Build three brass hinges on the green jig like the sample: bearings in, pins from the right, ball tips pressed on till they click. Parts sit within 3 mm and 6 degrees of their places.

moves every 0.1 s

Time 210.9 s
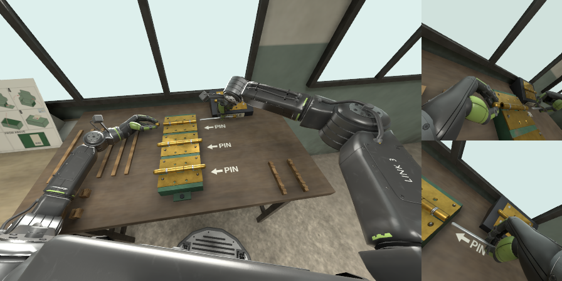C550 R510608378500600500486500599003t515537625i524555625m506556625r490543556l478541551e576554307 L435611368595526514514501401007t515466624i524444626m506443625r490457556l478458551e389604261 E507550

hold
hold
hold
R502499499 L502498498
R503499499
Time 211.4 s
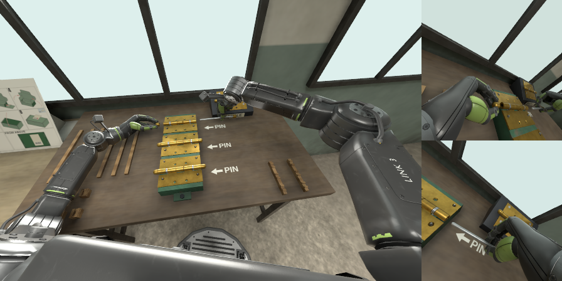C550 R510608378500600500486500599003t515537625i524555625m506556625r490543556l478541551e576554307 L436611368595527514514501401007t515466624i524444626m506443625r490457556l478458551e389604262 E507550

L502498499
hold
L501498499
Li498507497m500504498
R500499499500501500500t503512496i498494498m500495497
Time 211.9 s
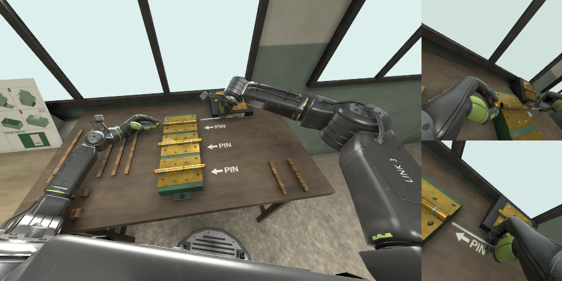C550 R510608378500600500486500599003t515537625i524555625m506556625r490543556l478541551e576554307 L436611368595527514514501401007t515466624i524444626m506443625r490457556l478458551e389604262 E507550

R497501499501502499500
R495503500501503498500
R494504500500503498500
R495503500500503498500
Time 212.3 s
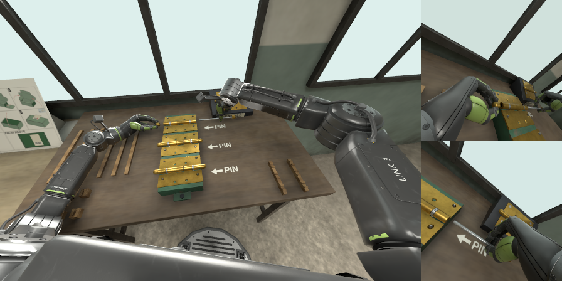C550 R508610379502600500489500599003t516537624i523555626m506556624r490543556l478541551e573555307 L436611368595527514514501401007t514466624i523444625m506443625r490457556l478458551e389604262 E507550

R495501499
R494499499
R493498498
R493498498
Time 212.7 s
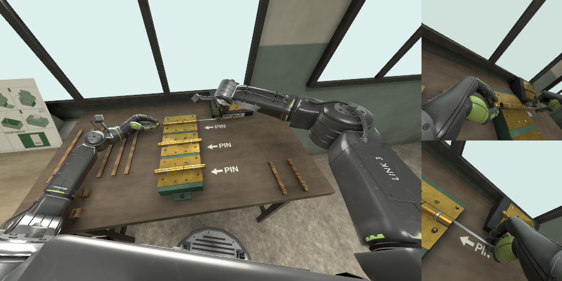C550 R505611378504600500491500600003t516537624i523555626m506556624r490543556l478541551e570555308 L436611368595527514514501401007t514466624i523444625m506443625r490457556l478458551e389604262 E507550

hold
R496499498
hold
R497498497
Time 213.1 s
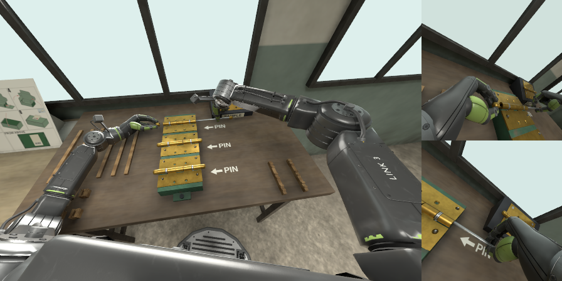C550 R505611378504600500491500600003t514538624i523555626m506556624r490543556l478541551e569555308 L435611368595527514514501401007t514466624i523444625m506443625r490457556l478458551e388604261 E507550

hold
hold
R504497499
R510496499
R513495498e512495497
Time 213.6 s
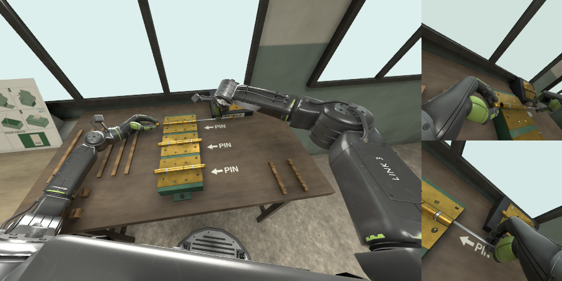C550 R506610378504600500491500600003t515538624i523555626m506556624r490543556l478541551e571555308 L436611368595527514514501401007t514466624i523444625m506443625r490457556l478458551e389604261 E507550

R513493496
R509494497
R504497498
Lt502488496
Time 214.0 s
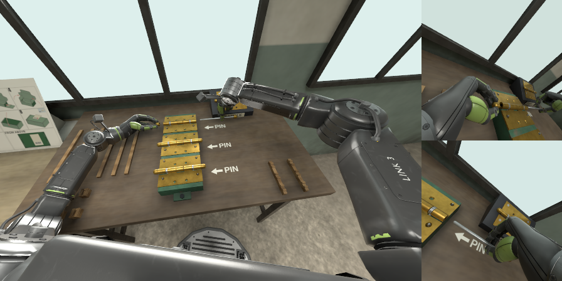C550 R510608378503600500491500600003t515538624i523555626m506556624r490543556l478541551e574553307 L436611368595527514514501401007t514466624i523444625m506443625r490457556l478458551e388604262 E507550

Rm500496499
R500499499
R498500500500498502500
R497502501500496504500
